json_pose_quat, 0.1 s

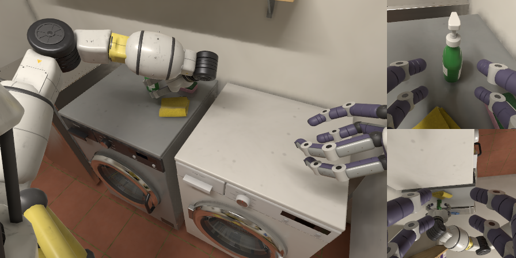R 711 -97 249, -6 77 -64, -100 -8 0, 70, tips 29 -48 235, 29 47 235, -29 47 235, -29 -48 235. L 771 605 93, 1 83 -55, 100 0 2, 93, tips 29 59 234, 29 -59 234, -29 -59 235, -29 60 235. Camera 230 -129 704, 49 48 -73, 67 -74 -4
{"right": {"position": [0.711, -0.097, 0.249], "rotation": [0.287, -0.665, 0.614, 0.312], "gripper": 0.070, "thumb": [0.029, -0.048, 0.235], "index": [0.029, 0.047, 0.235], "middle": [-0.029, 0.047, 0.235], "ring": [-0.029, -0.048, 0.235]}, "left": {"position": [0.771, 0.605, 0.093], "rotation": [0.329, -0.620, -0.626, -0.340], "gripper": 0.093, "thumb": [0.029, 0.059, 0.234], "index": [0.029, -0.059, 0.234], "middle": [-0.029, -0.059, 0.235], "ring": [-0.029, 0.060, 0.235]}}

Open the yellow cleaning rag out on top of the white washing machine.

{"right": {"position": [0.711, -0.096, 0.249], "rotation": [0.288, -0.665, 0.615, 0.311], "index": [0.029, 0.048, 0.235], "middle": [-0.029, 0.048, 0.235]}, "left": {"position": [0.765, 0.586, 0.104], "rotation": [0.284, -0.610, -0.676, -0.300]}}
